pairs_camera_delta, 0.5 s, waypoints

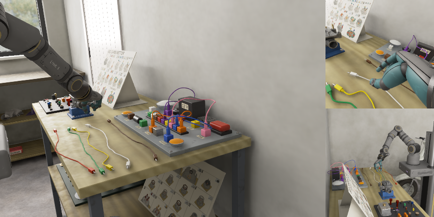R -271 5 1124, -29 70 66, 74 -27 61, 12, tips 13 22 104, 13 57 106, 5 36 62. Base. Camera 378, -6 -96 -26

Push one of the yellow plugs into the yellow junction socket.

position x=-60 y=+52 z=+21 rotation rx=+17.7 ry=-3.4 rz=+18.5 grip=+1 thumb thumb_x=+0 thumb_y=+0 thumb_z=+1 index index_x=+0 index_y=+0 index_z=-1 middle middle_x=+0 middle_y=+0 middle_z=+0 | base forward=+0 left=+0 turn_left=+0.0
